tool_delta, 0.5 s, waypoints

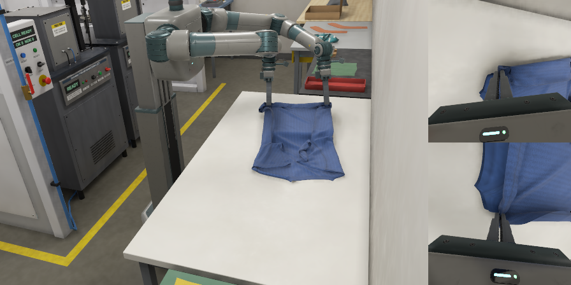R 223 807 1834, -4 97 -24, -16 -24 -96, 5. L 505 803 1785, 6 96 -28, -15 -27 -95, 5. Base. Camera 1687, -4 49 87, 100 7 0

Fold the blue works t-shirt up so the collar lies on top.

R500499501500500500511 L500500500500500500515 B500500500
